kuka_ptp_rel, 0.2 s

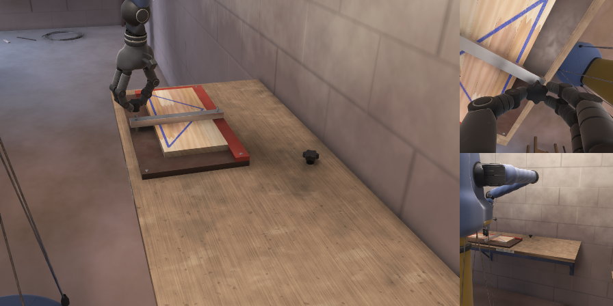R joints 96 16 -117 122 -59 -6 -5, 528 57 935, -5 11 -99, -96 -29 2, 32, tips 0 -27 176, 15 27 178, -15 26 178. Torso joints 821. Base. Camera 203 -1236 1475, 39 79 -48, 90 -43 2

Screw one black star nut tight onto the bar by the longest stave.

PTP_REL {A1 -0.41, A2 0.05, A3 -0.22, A4 -0.20, A5 0.13, A6 -0.38, A7 -0.32}
GRIP(16.7)
